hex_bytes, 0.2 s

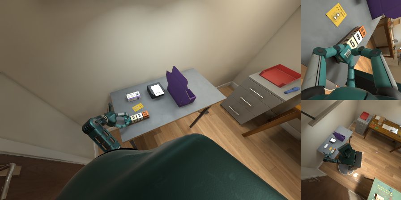R -162 642 309, 74 59 32, 61 -39 -69, 29, tips 0 -29 152, 8 5 145, -26 15 152. Base. Head -44 54. Camera 1518, 0 81 59, 100 0 0

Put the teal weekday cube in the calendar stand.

7CD7DB831800800800E7B800800800800800800800800800800800800800800
